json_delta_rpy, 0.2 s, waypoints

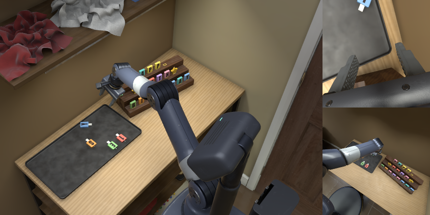R 736 -142 152, 36 15 -92, 93 -3 36, 61. Base. Camera -223 644 1461, 42 -52 -74, -76 -65 4

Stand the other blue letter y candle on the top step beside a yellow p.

{"arm": {"position": {"x": 11.1, "y": 38.6, "z": -13.7}, "rotation": {"roll": -11.3, "pitch": 2.3, "yaw": 11.2}, "grip": 0.58}}
